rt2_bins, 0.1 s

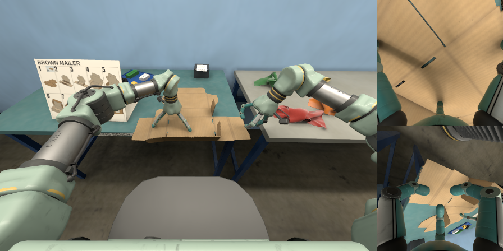R 502 -266 71, 0 38 -93, -1 93 38, 44, tips 0 -30 132, 26 15 132, -26 15 133. L 583 79 -5, -1 0 -100, 99 -15 -1, 142, tips 0 109 127, 96 -55 128, -95 -55 128. Base. Head 0 47. Camera 101 -2 490, 68 0 -73, 0 -100 0

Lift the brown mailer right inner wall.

0 126 127 120 128 128 128 174 128 128 128 128 128 128 128 128 128 128 128 128 128 128 128 0 128 128 128 128 128 128 128 128 128 128 128 128 128 128
